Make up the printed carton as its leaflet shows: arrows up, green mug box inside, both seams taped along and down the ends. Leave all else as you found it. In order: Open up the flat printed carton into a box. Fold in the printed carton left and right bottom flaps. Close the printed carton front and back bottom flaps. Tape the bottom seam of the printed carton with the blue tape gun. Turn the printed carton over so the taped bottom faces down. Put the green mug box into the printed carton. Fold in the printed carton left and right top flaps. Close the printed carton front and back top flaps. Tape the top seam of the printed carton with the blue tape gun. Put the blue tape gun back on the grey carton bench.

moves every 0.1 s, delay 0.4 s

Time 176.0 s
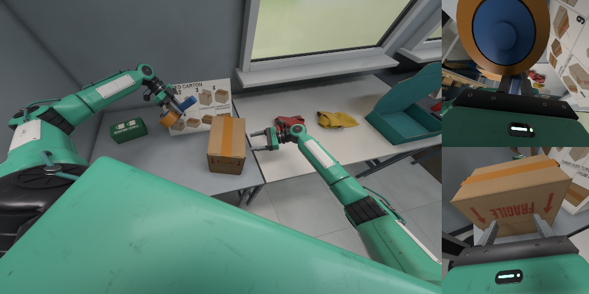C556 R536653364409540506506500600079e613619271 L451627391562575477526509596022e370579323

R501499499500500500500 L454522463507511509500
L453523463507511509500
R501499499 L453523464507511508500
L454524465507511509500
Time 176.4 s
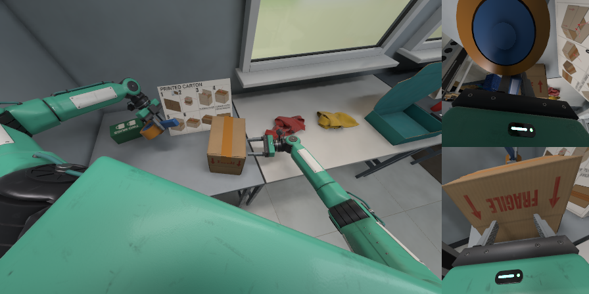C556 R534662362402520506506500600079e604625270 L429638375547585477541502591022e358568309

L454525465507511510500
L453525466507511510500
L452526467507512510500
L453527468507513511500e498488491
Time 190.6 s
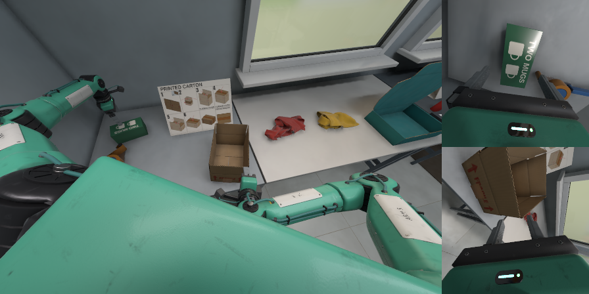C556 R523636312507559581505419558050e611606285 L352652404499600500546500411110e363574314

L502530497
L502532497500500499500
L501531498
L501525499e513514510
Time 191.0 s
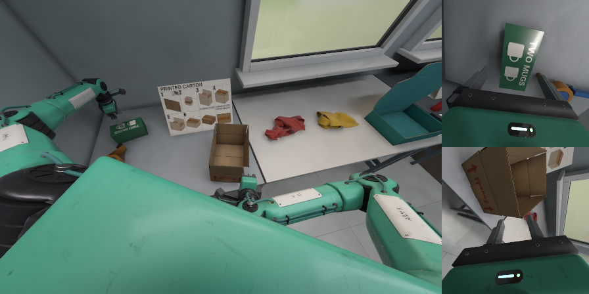C556 R523636312507559581505419558050e611606285 L352657404499600500545500411110e364576315

L501517499
L501507499
hold
L499498498
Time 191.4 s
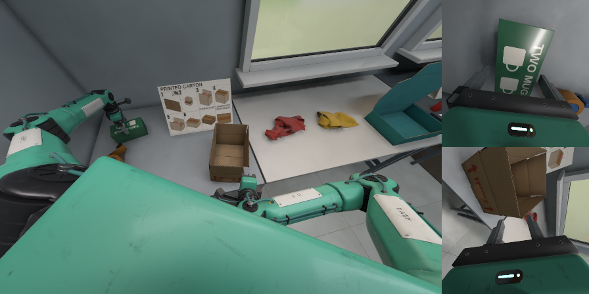C556 R523636312507559581505419558050e611606285 L353672404501600500545500411110e368584317

L500498498500500501460
L501498498500500500460
L501498499500500500460
L500498499500500500490
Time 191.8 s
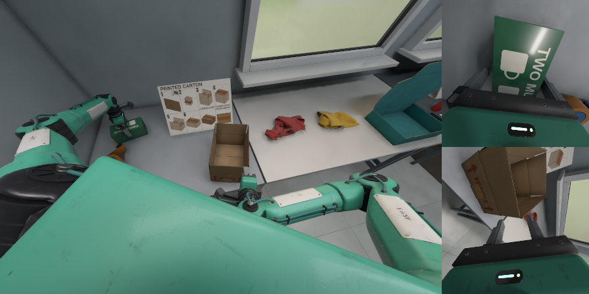C556 R523636312507559581506419558050e611606285 L353677404500600500545500411110e370586319

L500498499500500500490
L500498499500500500490
hold
hold
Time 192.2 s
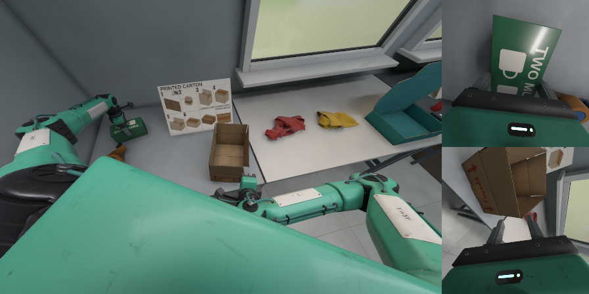C556 R523636312507559581505419558050e611606285 L352676404500600500545500411088e370586319

L501498498
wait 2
L504486498499500498500
L508473498497499496500
L515458498495497494500
L525449497494494493500
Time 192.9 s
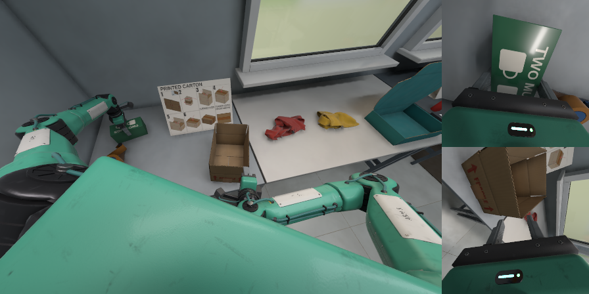C556 R523636312507559581505419558050e611606285 L352676404500600500545500411088e370586319

L532446497495492493500
R501499498 L536451495495492494500
L540455493495492494500
L543458492495492495500
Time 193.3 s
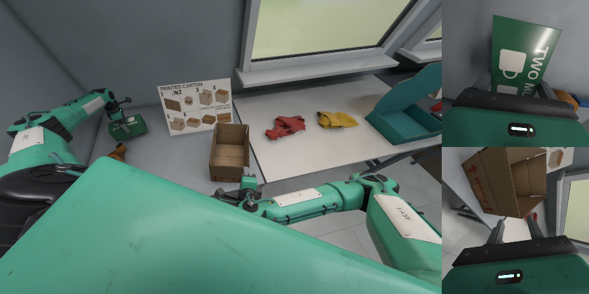C556 R523636312507559581505419559050e611606285 L356667403506600495547493412088e369582318

L546461490495492495500e497490499
L547463489495493496500e499492501
L548466487495493497500e500494502
L550469485496493497500e500496502
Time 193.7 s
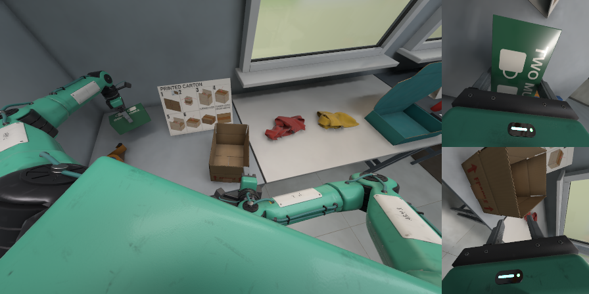C556 R523636312507559581505419558050e611606285 L371647402516598489556482419088e364575316

L550472484496493497500e501498502
L551474483496493498500e502500502
L552477482497493498500e504501506
L552479480497494499500
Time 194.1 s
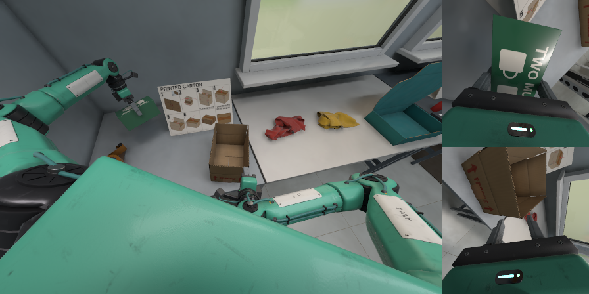C556 R523636312507559581505419558050e611606285 L392633398522596483564473428088e362570315

L552481479497494500500
L553484479498494500500
L553487478498494500500
L553488477498493500500
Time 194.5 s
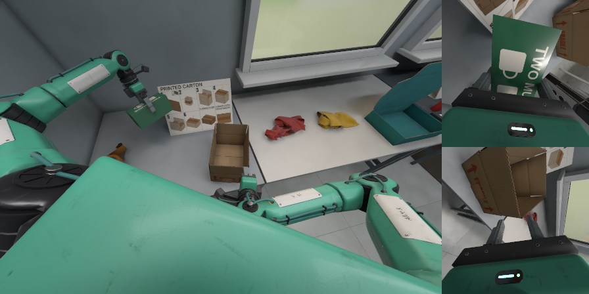C556 R523636312507559581505419558050e611606285 L414623391527595481571468437088e362569315

L552490477498493501500
L551492476499494502500
L552494476499494502500
L551496477499493503500e525512521
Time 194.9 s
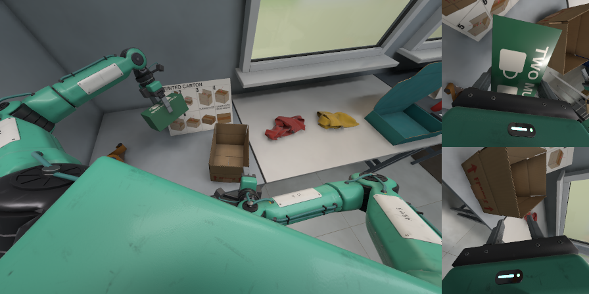C556 R523636312507559581505419558050e610606285 L436617382527594480577466446088e365572319

L551497477500493503500
L551498476501493503500
L551500476501493504500
L550501477501493506500
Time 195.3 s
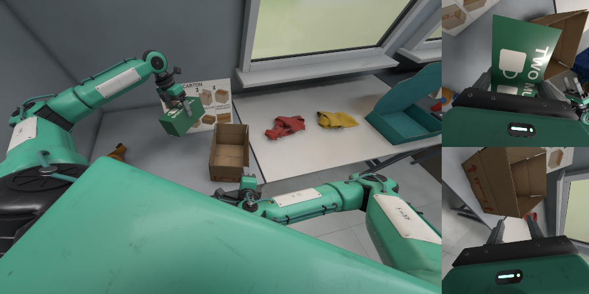C556 R523636312507559581505419558050e610606285 L459615373526595481583468455088e373578326

L550502478502491507500
L550504479503490507500
L548506481505488509500e554507522
L543506483507487511500e554492524
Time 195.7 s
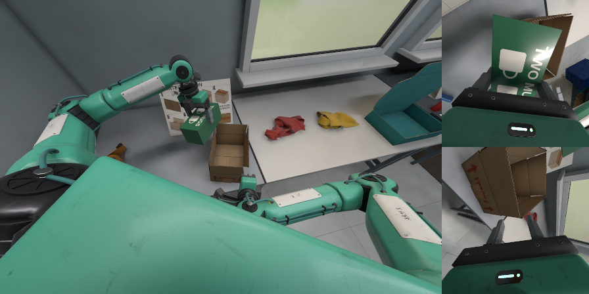C556 R523636312507559581505419558050e610606285 L481616364522597485590474465088e387584336

L527504489506489509500e537488517
L511502495504492506500e519488510
Le507493504
L499497499
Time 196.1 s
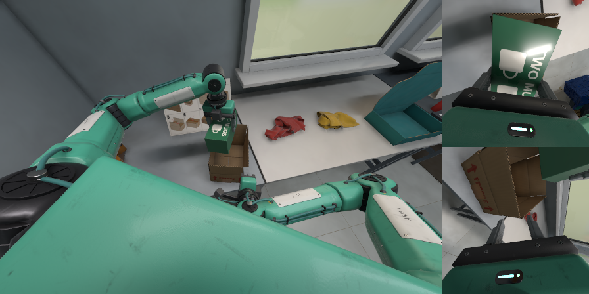C556 R523636312507559581506419558050e610606285 L501618356512599491596486477088e409589346

L499497499500500500500
hold
L501500499
L499513501
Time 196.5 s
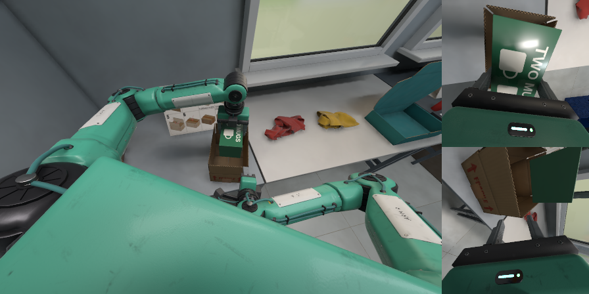C556 R522636312507559581506419558050e609606285 L510621353500600500600500491088e419584352

L497529502500499500500
L498541501
L500547499e498518492
L500550498e499518491
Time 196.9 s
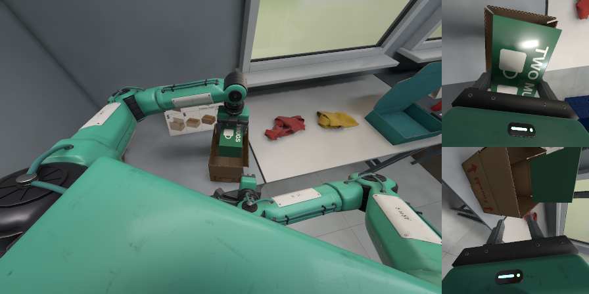C556 R523636312507559581506419558050e610606285 L510621353500600500600500491088e419585351

L500550499e500520490
L500551498e502520490
L500550498e504519491
L500541499e504516492
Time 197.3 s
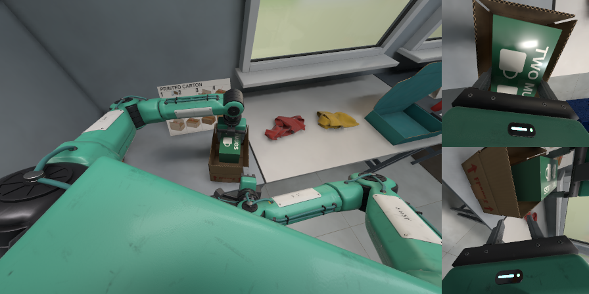C556 R523636312507559581505419559050e610606285 L510639354500600500600500492088e418592348

L501531499e504513493
L501520498e504508496
L500513497501500500518
L500504499
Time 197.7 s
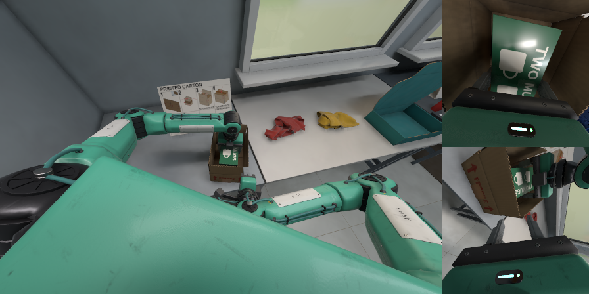C556 R523636312507559581506419558050e610606285 L510663354500600500600500492088e418601344

L500499499500500500500
hold
L500497499
L500483499
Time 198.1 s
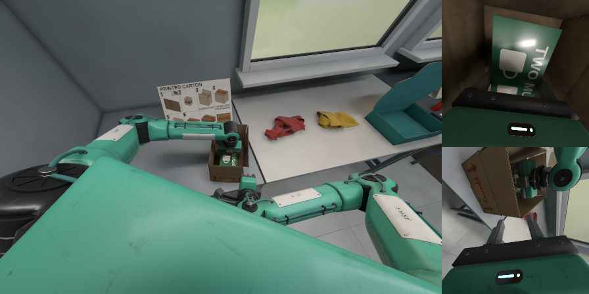C556 R523636312507559581506419558050e609606285 L510675354500600500600500492094e419605341

L500465499
L500449499
L500440498e499476513
L500436499e501474514
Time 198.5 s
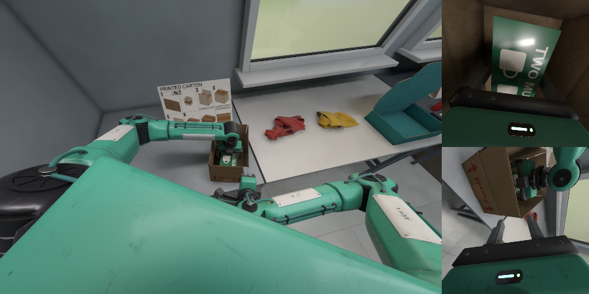C556 R523636312507559581506419558050e610606286 L510675354500600500600500492106e419605341

L500439499e502475513
L500463498e503485508
L500487499
L500499499
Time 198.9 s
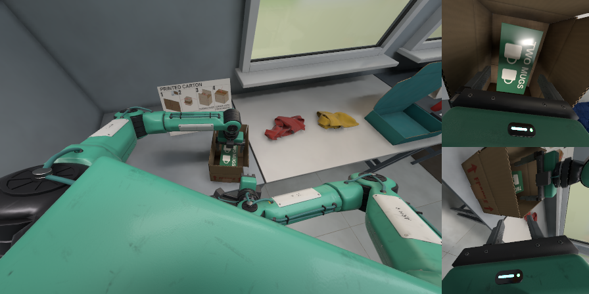C556 R523636312507559581505419558050e610606285 L510654354500600501600500492106e417598345

hold
hold
hold
L500500498
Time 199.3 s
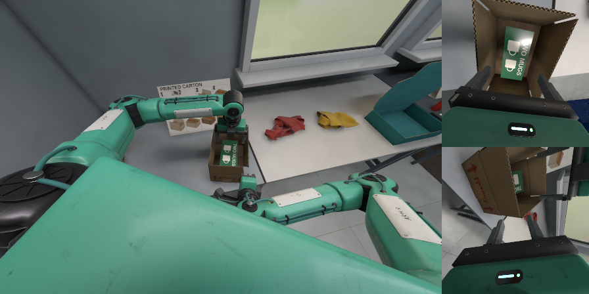C556 R523636312507559581506419558050e610606286 L510637354500600501600500492106e417591349

hold
hold
hold
R500494499500499500500 L500495500500508500500
R500490499501498500500 L500490502500518500504
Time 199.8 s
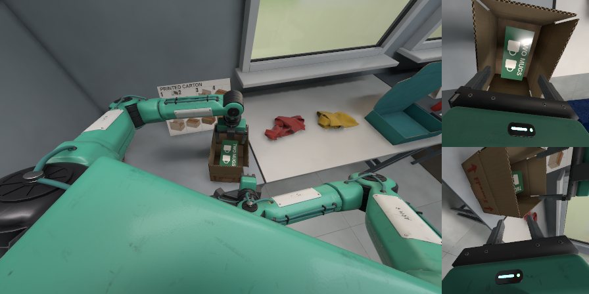C556 R523636312507559581506419558050e610606286 L510637354500600500600500492106e417591349

R499493499 L501487508499526499500
R498499500500499500500 L501488514498531499500
R494503504 L500490519498533499500
R490506508 L500493523498533499500
R487508511 L498497525497533499500
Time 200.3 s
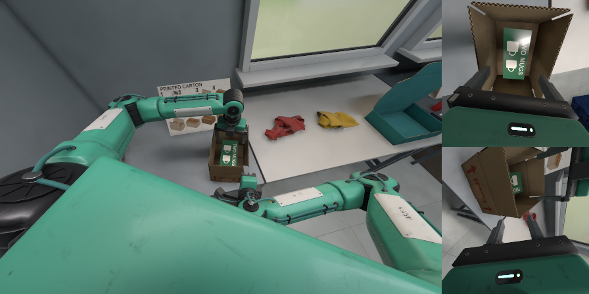C556 R523634312506558581505419558050e610605286 L510635355500600500598500478110e417589349

R486508512 L497501524497533498500
R488508512500501500500e490500506 L496505521496534498500
R491507511 L494509517495533498500
R494506510 L494514511494533497500
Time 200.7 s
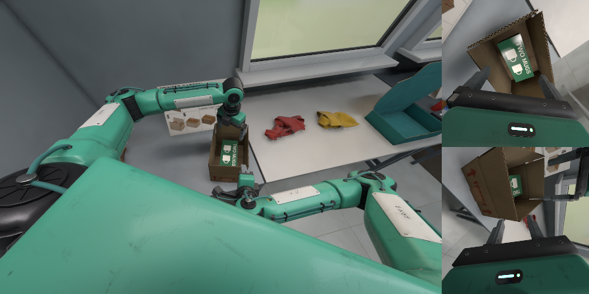C556 R520635314505558581504419558050e608606287 L510631363501600496575497434110e418584351

R497505508 L494519505494532497500
R499503506500501500500 L495519501495526497500
R500502503 L497516498496518497500
L499509497498509498500
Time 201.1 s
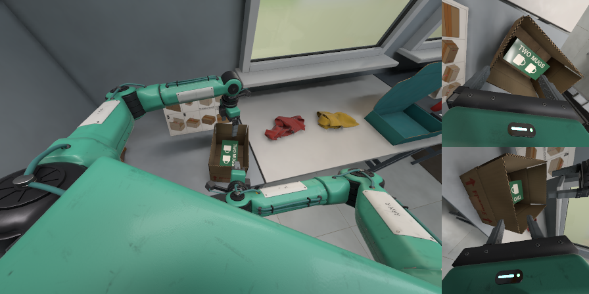C556 R515639320506558581505419558050e603607289 L508634373500599488533489406110e419582352

L500502498
R501499499
hold
hold
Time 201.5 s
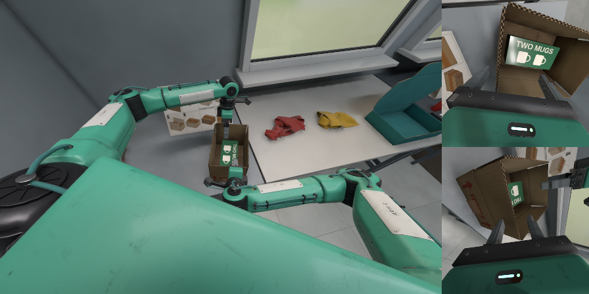C556 R513641323507559581505419558050e602607289 L505643375499598480494479402110e419585351

R500499499
hold
R499499499
hold
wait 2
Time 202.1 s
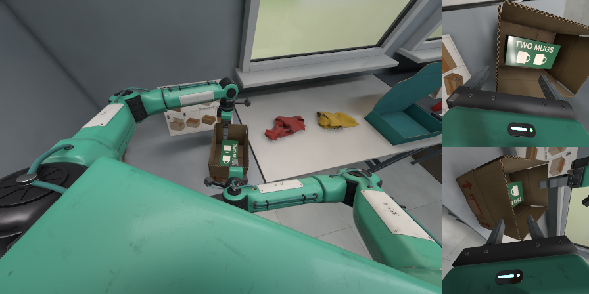C556 R514641323507559581505419558050e602607289 L505643374499598479492479403110e419585351

R503498508 L499498490e499497501
R504498518500499500500 L498497481500500501500
R504502524 L498499476
R504508528 L499503474
R504514526e503495502 L498508474
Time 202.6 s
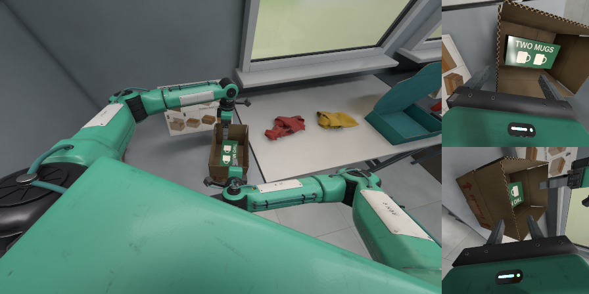C556 R513641323507559581505419558050e602607290 L505643374499598479492479402110e419585351

R503519521 L498512475
R503521514 L498516478
R503520508 L499519481500500500500
R502518503 L499523485503500500500
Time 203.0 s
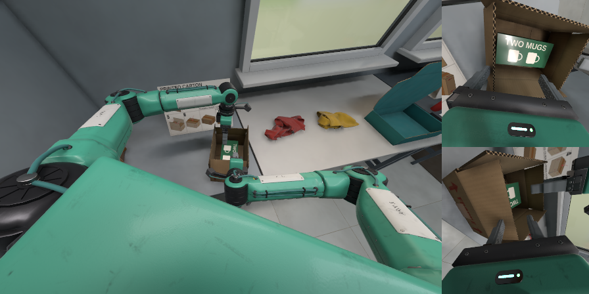C556 R514643333506559580505419559051e604605290 L504644366498598480492480402110e416586350

R502516500 L499525489507500500500
R502512498 L499526493511500500500
R502507498 L499524496514500499500
L500515497509500499500
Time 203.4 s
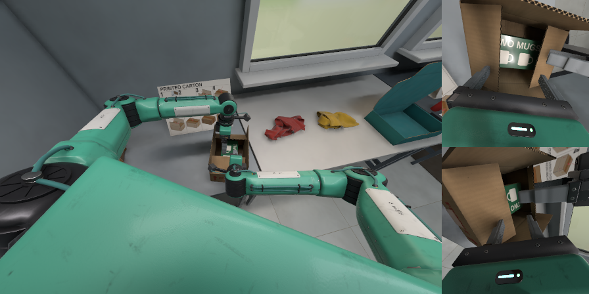C556 R515651340506559581505419559050e604606290 L504650357498598481492481402110e414589348

hold
hold
L500501498
R502500496
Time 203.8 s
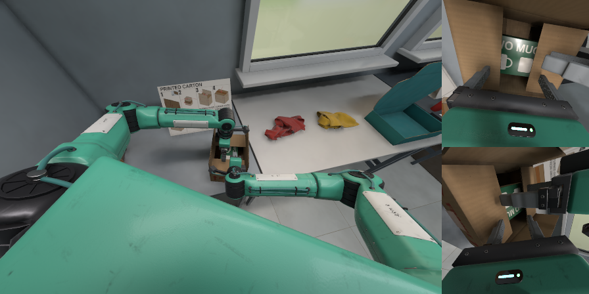C556 R515655341506558581505419558050e603608289 L504660355499600495492495400110e412594346

R501496484499499500500e504498500
R501491469497497501500e509497497
R501486453491493504500e519495491
R502481445485490507500e528490487
R505477450484491509500e532487485
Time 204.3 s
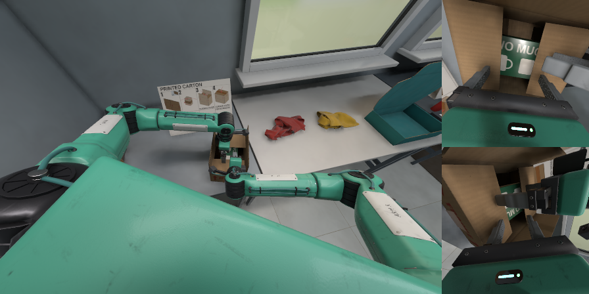C556 R515656341506558581505419558050e603608288 L504662354500600501492501400110e412594345

R507474461485493511500e532484485 L500502498500500500500
R509473474485495511500e533478487
R511472485485495510540
R512473496485495510540
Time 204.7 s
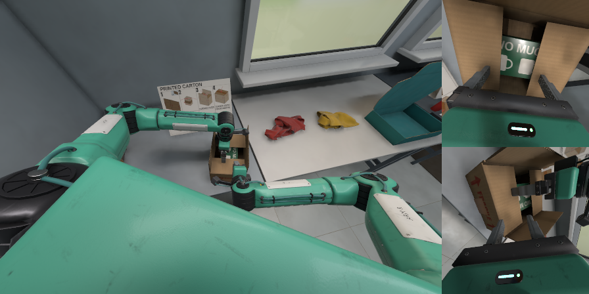C556 R515651326497566575503425566050e611605285 L504661354500600500492500400110e412594345

R513475506485496510540
R515478517485496509538
R518483526484496509500
R519490536483496510500
